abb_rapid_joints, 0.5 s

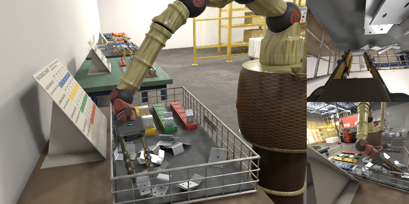R joints -35 58 31 54 67 59 46, 493 587 67, -42 67 -61, -86 -51 2, 39. Torso joints 291. Base. Camera 264 1210 500, 26 -91 -31, -97 -25 -6
MoveAbsJ [-34.6,57.7,30.7,54.3,66.9,59.3,45.9], vmax, fine, tool0;
g_MoveTo 39.1;
Set_torso [291.0];
Set_base [0.0,0.0,0.0];

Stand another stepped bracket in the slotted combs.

MoveAbsJ [-25.1,44.7,38.2,60.2,60.3,60.9,8.5], vmax, fine, tool0;
g_MoveTo 29.7;
Set_base [0.1,0.0,0.0];
